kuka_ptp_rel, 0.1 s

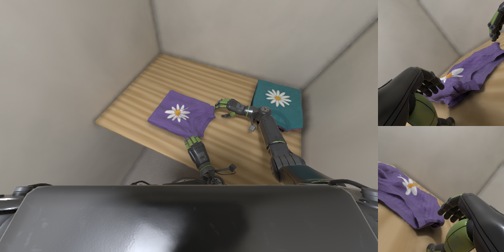R joints 25 23 -9 55 107 -70 -98, 535 -185 42, 28 60 -75, 31 68 66, 57, tips 15 11 125, 21 83 126, 4 83 125, -13 83 122, -27 85 109. L joints 8 -2 -82 88 -71 -105 92, 326 -32 46, 61 27 -74, -69 -29 -67, 55, tips 15 -12 124, 21 -82 126, 4 -82 125, -12 -82 122, -28 -85 109. Torso joints 475. Base. Head 0 60. Camera 89 -2 647, 50 0 -87, 0 -100 0

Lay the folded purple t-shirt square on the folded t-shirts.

R: PTP_REL {A1 0.14, A2 -0.34, A3 -0.19, A4 -0.02, A5 -0.21, A6 0.33, A7 0.08}
R: GRIP(64.3)
R: SET_thumb({thumb_x -0.1, thumb_y -1.1, thumb_z 0.0})
R: SET_index({index_x 0.0, index_y 1.5, index_z 0.0})
R: SET_middle({middle_x 0.0, middle_y 1.5, middle_z 0.0})
R: SET_ring({ring_x 0.0, ring_y 1.2, ring_z 0.0})
R: SET_little({little_x 0.0, little_y 1.5, little_z -0.5})
L: PTP_REL {A1 -0.22, A2 -0.03, A3 1.05, A4 0.37, A5 -0.41, A6 0.88, A7 -0.68}
L: GRIP(61.4)
L: SET_thumb({thumb_x 0.0, thumb_y 1.0, thumb_z 0.0})
L: SET_index({index_x 0.0, index_y -0.9, index_z 0.0})
L: SET_middle({middle_x 0.0, middle_y -1.1, middle_z 0.0})
